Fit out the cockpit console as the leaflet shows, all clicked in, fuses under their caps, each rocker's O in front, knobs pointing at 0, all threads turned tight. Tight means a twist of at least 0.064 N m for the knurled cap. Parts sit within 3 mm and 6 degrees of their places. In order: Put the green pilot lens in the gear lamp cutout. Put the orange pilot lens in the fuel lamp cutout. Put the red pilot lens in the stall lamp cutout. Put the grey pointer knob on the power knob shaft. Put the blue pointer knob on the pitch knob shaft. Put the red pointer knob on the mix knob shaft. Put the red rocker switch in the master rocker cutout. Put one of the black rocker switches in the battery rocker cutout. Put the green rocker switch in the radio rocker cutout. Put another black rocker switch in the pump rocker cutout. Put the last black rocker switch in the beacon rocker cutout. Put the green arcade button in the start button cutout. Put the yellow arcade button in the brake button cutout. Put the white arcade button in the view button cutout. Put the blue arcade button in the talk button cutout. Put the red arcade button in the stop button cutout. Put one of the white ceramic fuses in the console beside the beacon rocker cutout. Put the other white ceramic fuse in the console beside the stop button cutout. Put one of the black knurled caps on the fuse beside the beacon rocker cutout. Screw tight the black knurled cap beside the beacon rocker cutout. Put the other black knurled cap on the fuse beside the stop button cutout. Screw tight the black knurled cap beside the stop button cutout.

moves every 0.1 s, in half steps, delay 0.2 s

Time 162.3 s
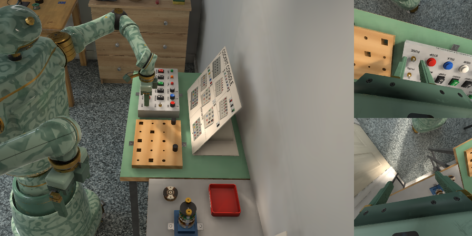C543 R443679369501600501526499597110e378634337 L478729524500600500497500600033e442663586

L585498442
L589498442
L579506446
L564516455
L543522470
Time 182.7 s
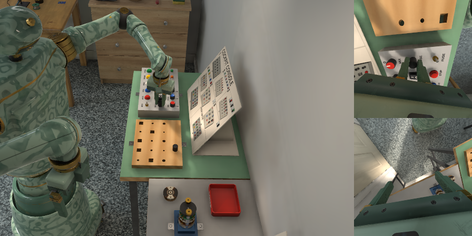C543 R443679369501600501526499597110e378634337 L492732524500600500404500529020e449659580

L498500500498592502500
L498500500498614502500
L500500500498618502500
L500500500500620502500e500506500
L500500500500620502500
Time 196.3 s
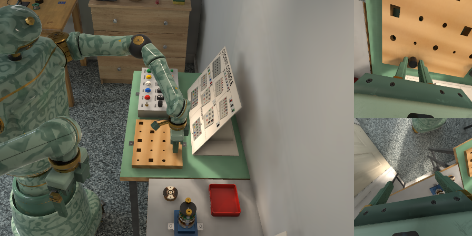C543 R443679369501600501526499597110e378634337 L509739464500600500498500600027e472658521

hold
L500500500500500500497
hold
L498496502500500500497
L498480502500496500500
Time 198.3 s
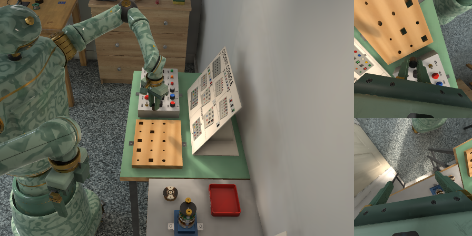C543 R443679369501600501526499597110e378634337 L485723510500600499421501561020e453647572

L476514541502484502500e468530534
L489516519
L496512506502498500500
hold
hold
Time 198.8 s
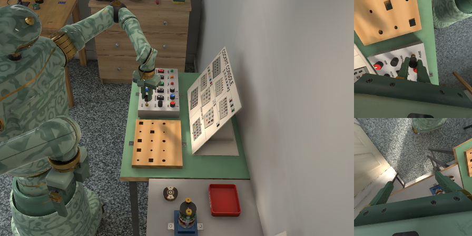C543 R443679369501600501526499597110e378634337 L477725524500600500410500544020e441654585

hold
hold
L500504500
L500510500
L500516502
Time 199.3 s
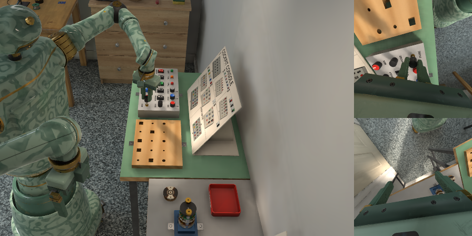C543 R443679369501600501526499597110e378634337 L477726524500600500410500544020e441655586

L498518502
L498520500
L498520500
L500514500
L500508500500508500500
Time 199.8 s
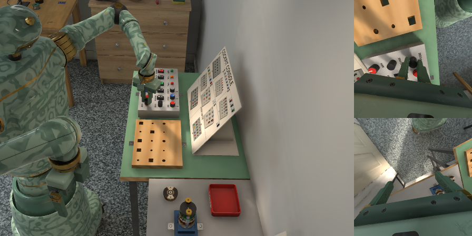C543 R443679369501600501526499597110e378634337 L477731524500600500410500544020e442656585

L498506502500548500500
L498506502500590502500
L498506502500614502500
L498506502500620502500
L498506502500620502500
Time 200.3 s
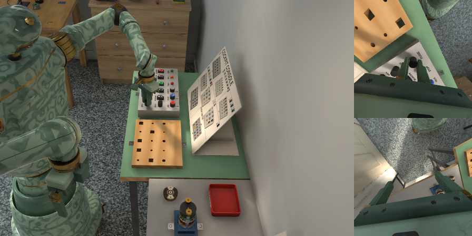C543 R443679369501600501526499597110e378634337 L477732524500600500436500577020e442657585

L498506502500620504500e502502500
L498506502500620504500
L498506500500620502500
L498506500500620502500
L498504502500622502500
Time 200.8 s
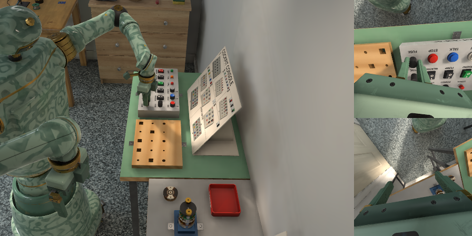C543 R443679369501600501526499597110e378634337 L477732524500600500536500593020e442659586

L498504502500622502500
L498504500500620502500
L498504500500620502500e502502498
L498504500500620502500
L498504500500620502500
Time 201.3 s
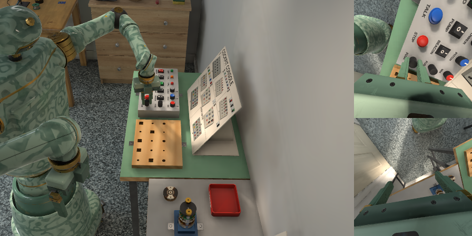C543 R443679369501600501526499597110e378634337 L477732524500600500599500513020e441662586

L498504502500620502500
L498504502500622502500
L498504502500622502500
L498504500500620502500e504502496
L498504500500620502500
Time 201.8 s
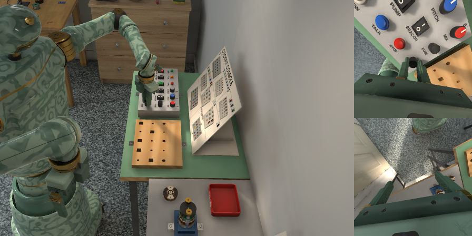C543 R443679369501600501526499597110e378633337 L477732524501600500558499419020e441663586

L498504502500620502500
L498504502500620502500
L498504502502620502500
L498504502502620502500
L498504502500620502500
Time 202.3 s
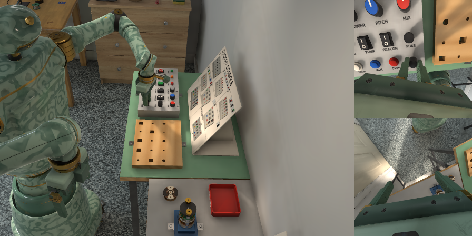C543 R443679369501600501526499597110e378634337 L477732524501600499457500410020e441665587

L498504502500614502500e500502500
L498504502500574502500
L498502502500530502500
hold
hold
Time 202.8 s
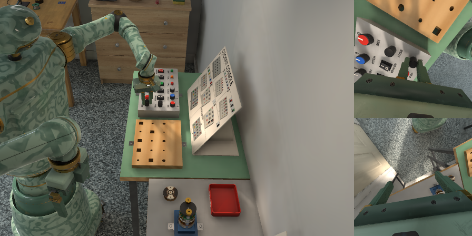C543 R443679369501600501526499597110e378634337 L477732524500600499404500473020e441666587

L498502502502500500509
hold
L500500500500492500500
L500500500500452500500
L500500500500410500500
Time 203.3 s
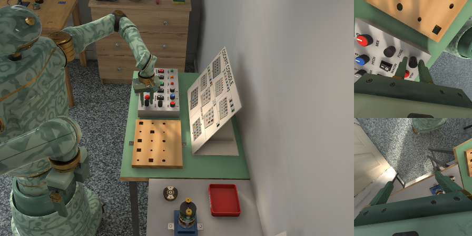C543 R443679369501600501526499597110e378634337 L477732525501600500404501473029e441666587

L498500500500386500500
L498498500500380498500
L498498500502380498500e504490496
L500498500502380498500
L500500500500380498500
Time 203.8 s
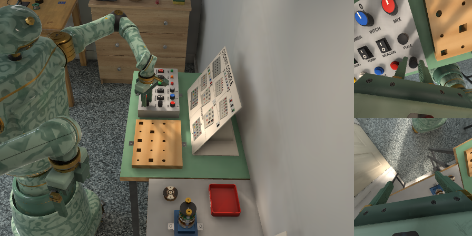C543 R443679369501600501526499597110e378634337 L477732525500600500457500410029e441665587

L500500500500382498500
L500500500500382500500
L498498500500380500500e504488496
L498498500500380498500
L500498500502380498500
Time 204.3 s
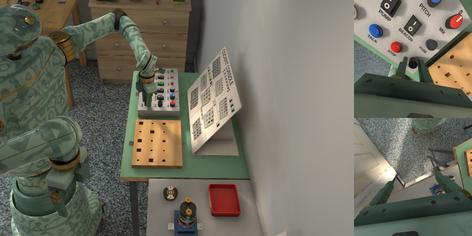C543 R443679369501600501526499597110e378633337 L477733525500600500559500419029e441664586

L500500500500382500500
L500500500500382500500
L498500500500380498500
L498500500502380498500e502486500
L498498500502380500500
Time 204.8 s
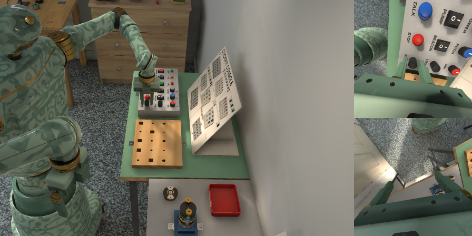C543 R443679369501600501526499597110e378633337 L477732525500600500599500513029e442662586

L500498500500382500500
L500498500500380498500
L498500502500380498500
L498500500500380498500
L500500500500382500500
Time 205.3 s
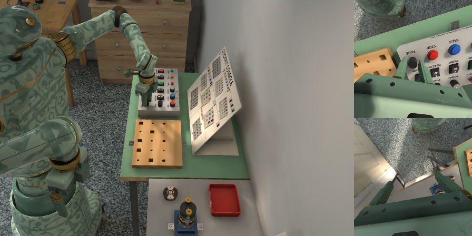C543 R443679369501600501526499597110e378634337 L477732525500600500536500593029e442660586

L500498500500382500500e504486496
L500498500502380498500
L500498500502380498500
L498500500500388498500
L498500500500428500500
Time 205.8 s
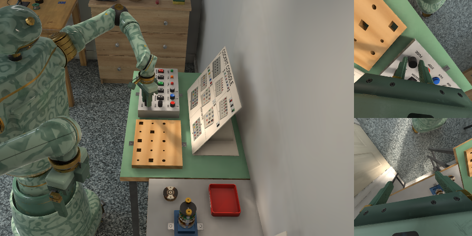C543 R443679369501600501526499597110e378634337 L477732525500600500435500576029e442658585

L498500500500472500500
hold
hold
L500498500500500500488
hold
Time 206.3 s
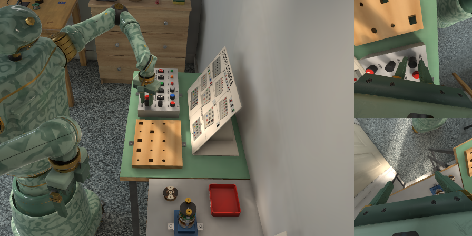C543 R443679369501600501526499597110e378634337 L477732525500600500409500542029e442657585

hold
hold
L498500500500508500500
L498500500498548500500
L498500500498592500500
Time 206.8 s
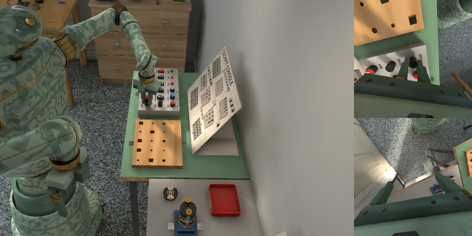C543 R443679369501600501526499597110e378634337 L477732525500600500409500542020e442657585

L498500500500616502500
L498500500500620502500e502504498
L498500500500620502500
L498500500500620502500
L498500500500620502500
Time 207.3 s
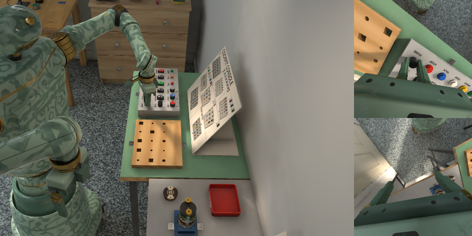C543 R443679369500600501526499597110e378634337 L477732524500600500473500596020e442659585

L498500500500618502500
L498500502500618502500
L498500502500620502500e502500498
L498500502500620502500
L498500502500620502500
